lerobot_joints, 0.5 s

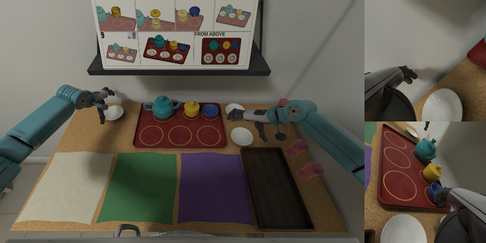R joints 34 45 -37 86 70 -55 -31, 509 -265 62, 2 1 -100, 67 74 2, 96, tips 15 -36 107, 21 129 107, 4 130 108. L joints 47 38 -43 67 38 -47 21, 624 343 66, 7 0 -100, -100 0 -7, 96, tips 15 36 106, 21 -129 107, 4 -130 108. Torso joints 365. Base. Head 0 52. Camera 124 0 614, 61 0 -79, 0 -100 0
{"right_j1.pos": 34.2, "right_j2.pos": 44.9, "right_j3.pos": -37.2, "right_j4.pos": 86.4, "right_j5.pos": 70.5, "right_j6.pos": -54.8, "right_j7.pos": -31.5, "right_grip.pos": 100, "right_thumb_x.pos": 14.9, "right_thumb_y.pos": -36.1, "right_thumb_z.pos": 106.5, "right_index_x.pos": 21.2, "right_index_y.pos": 129.5, "right_index_z.pos": 106.9, "right_middle_x.pos": 4.0, "right_middle_y.pos": 130.2, "right_middle_z.pos": 108.2, "left_j1.pos": 46.7, "left_j2.pos": 37.5, "left_j3.pos": -43.5, "left_j4.pos": 66.8, "left_j5.pos": 38.4, "left_j6.pos": -46.6, "left_j7.pos": 21.2, "left_grip.pos": 100, "left_thumb_x.pos": 14.9, "left_thumb_y.pos": 36.0, "left_thumb_z.pos": 106.2, "left_index_x.pos": 21.1, "left_index_y.pos": -129.2, "left_index_z.pos": 107.1, "left_middle_x.pos": 4.0, "left_middle_y.pos": -130.1, "left_middle_z.pos": 108.0, "t1.pos": 364.8, "forward.pos": 0.0, "left.pos": 0.0, "turn_left.pos": 0.0, "pan.pos": 0.1, "tilt.pos": 52.1}

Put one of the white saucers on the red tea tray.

{"right_j1.pos": 34.2, "right_j2.pos": 44.9, "right_j3.pos": -37.2, "right_j4.pos": 86.4, "right_j5.pos": 70.4, "right_j6.pos": -54.8, "right_j7.pos": -31.4, "right_grip.pos": 100, "right_thumb_x.pos": 14.8, "right_thumb_y.pos": -36.1, "right_thumb_z.pos": 106.5, "right_index_x.pos": 21.1, "right_index_y.pos": 129.5, "right_index_z.pos": 106.8, "right_middle_x.pos": 4.1, "right_middle_y.pos": 130.0, "right_middle_z.pos": 108.2, "left_j1.pos": 51.9, "left_j2.pos": 30.9, "left_j3.pos": -44.9, "left_j4.pos": 51.9, "left_j5.pos": 42.5, "left_j6.pos": -44.4, "left_j7.pos": 13.2, "left_grip.pos": 100, "left_thumb_x.pos": 14.8, "left_thumb_y.pos": 26.0, "left_thumb_z.pos": 114.6, "left_index_x.pos": 21.0, "left_index_y.pos": -119.3, "left_index_z.pos": 115.8, "left_middle_x.pos": 4.0, "left_middle_y.pos": -118.4, "left_middle_z.pos": 117.8, "t1.pos": 364.8, "forward.pos": -0.1, "left.pos": 0.0, "turn_left.pos": 0.0, "pan.pos": 0.1, "tilt.pos": 52.0}
